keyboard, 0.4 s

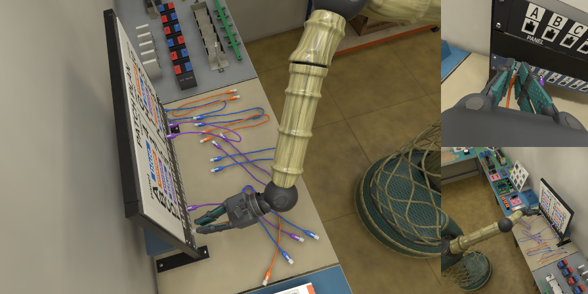R -140 808 177, -91 33 -24, -26 0 97, 13. Base. Camera 1757, -10 88 46, 99 12 0

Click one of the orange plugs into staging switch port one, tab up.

> a6 s1 x13
